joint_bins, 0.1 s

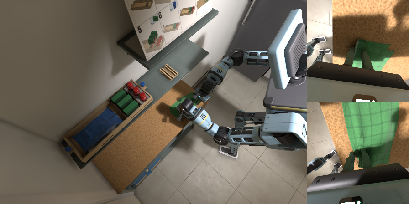R joints 100 4 -91 77 -113 72 4, 520 74 735, 12 17 -98, 94 -33 6, 22. L joints 66 9 -15 81 18 -109 -95, 586 228 734, 6 -3 -100, 94 -33 7, 22. Torso joints 367. Base. Camera 521 746 1978, 23 -38 -90, -90 -43 -4

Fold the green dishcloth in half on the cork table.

128 128 128 128 128 128 128 51 128 128 127 127 127 128 128 51 128 128 128 128
